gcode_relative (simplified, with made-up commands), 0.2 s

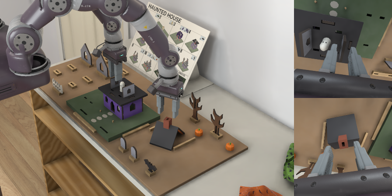R 458 -402 135, 0 0 -100, -42 91 0, 47. L 426 -113 162, 0 0 -100, 0 100 0, 28. Base. Camera -428 -1518 1107, 49 69 -54, 81 -59 -2

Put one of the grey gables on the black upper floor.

T2 G91 G1 X7.5 Y20.1 Z17.4 A0.0 B0.0 C-5.9 S27.7
